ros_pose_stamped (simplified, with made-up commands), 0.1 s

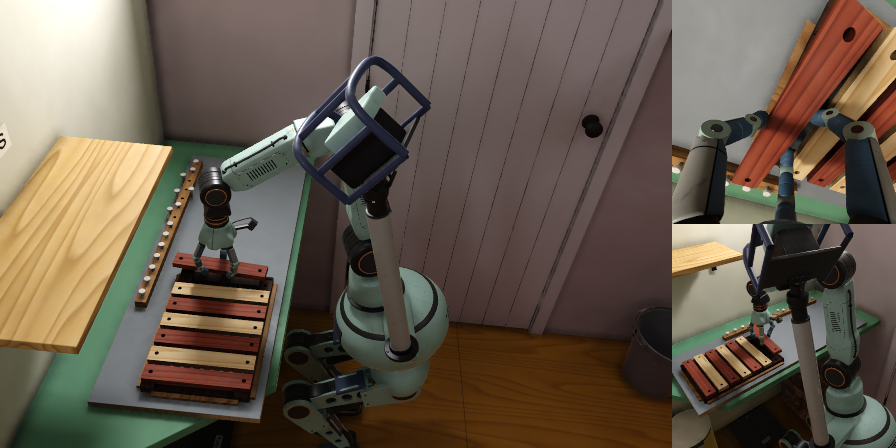R 364 61 80, 0 0 -100, 18 98 0, 54, tips 0 -28 147, 31 23 148, -32 23 148. Base. Camera 182 1256 1262, -7 -76 -65, -100 3 6
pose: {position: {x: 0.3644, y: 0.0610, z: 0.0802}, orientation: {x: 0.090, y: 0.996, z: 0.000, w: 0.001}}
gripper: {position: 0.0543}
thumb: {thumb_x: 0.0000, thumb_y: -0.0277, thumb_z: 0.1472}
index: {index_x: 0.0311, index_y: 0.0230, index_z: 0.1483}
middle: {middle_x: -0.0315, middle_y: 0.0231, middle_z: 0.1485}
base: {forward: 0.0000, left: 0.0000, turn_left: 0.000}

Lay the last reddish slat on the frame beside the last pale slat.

pose: {position: {x: 0.3571, y: 0.0730, z: 0.0788}, orientation: {x: 0.054, y: 0.999, z: 0.001, w: -0.001}}
gripper: {position: 0.0396}
thumb: {thumb_x: 0.0000, thumb_y: -0.0135, thumb_z: 0.1423}
index: {index_x: 0.0268, index_y: 0.0142, index_z: 0.1470}
middle: {middle_x: -0.0270, middle_y: 0.0157, middle_z: 0.1473}
base: {forward: -0.0002, left: 0.0000, turn_left: 0.000}
